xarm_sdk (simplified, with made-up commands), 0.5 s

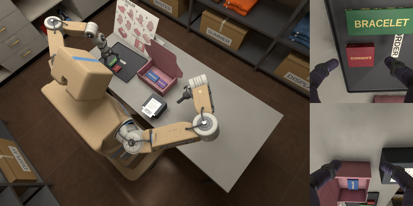R 413 -233 148, 0 35 -94, -100 0 0, 64, tips 0 -41 146, 0 40 147. L 325 345 57, 1 -21 -98, 100 7 0, 75, tips 0 46 146, 0 -45 147. Base. Camera 15 -493 1125, 24 34 -91, 68 -73 -9
right.set_servo_cartesian([413.4, -233.1, 147.8, -180.0, 20.2, -90.2])
right.set_gripper_position(430)
right.move_thumb(0.0, -40.6, 146.3)
right.move_index(0.0, 39.8, 146.6)
left.set_servo_cartesian([324.9, 344.7, 56.8, -179.8, 12.0, 94.1])
left.set_gripper_position(503)
left.move_thumb(0.0, 45.9, 146.2)
left.move_index(0.0, -45.2, 146.8)
base.move(0.0, 0.0, 0.0)

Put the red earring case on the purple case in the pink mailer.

right.set_gripper_position(431)
right.move_thumb(0.0, -40.5, 146.3)
right.move_index(0.0, 40.1, 146.6)
left.set_servo_cartesian([324.7, 333.7, 22.2, -179.8, 12.0, 94.5])
left.set_gripper_position(505)
left.move_thumb(0.0, 46.9, 146.2)
left.move_index(0.0, -45.4, 146.7)
